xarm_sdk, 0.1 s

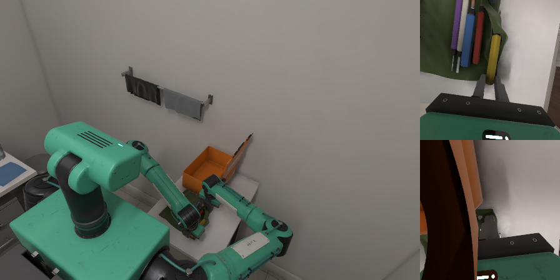R 604 -75 14, 14 0 -99, 2 -100 0, 0. L 425 -84 26, 26 0 -97, -7 -100 -2, 21. Base. Camera -138 -368 1063, 72 33 -61, 49 -87 10
right.set_servo_cartesian([604.1, -74.6, 14.4, -179.9, -8.3, 0.9])
right.set_gripper_position(0)
left.set_servo_cartesian([424.7, -84.1, 25.7, -179.0, -15.1, -4.5])
left.set_gripper_position(162)
base.move(0.0, 0.0, 0.0)

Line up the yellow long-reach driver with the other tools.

right.set_servo_cartesian([604.5, -75.3, 3.7, -179.8, -8.5, 0.8])
right.set_gripper_position(7)
left.set_servo_cartesian([421.0, -84.3, 26.0, -178.9, -14.7, -4.9])
left.set_gripper_position(1)
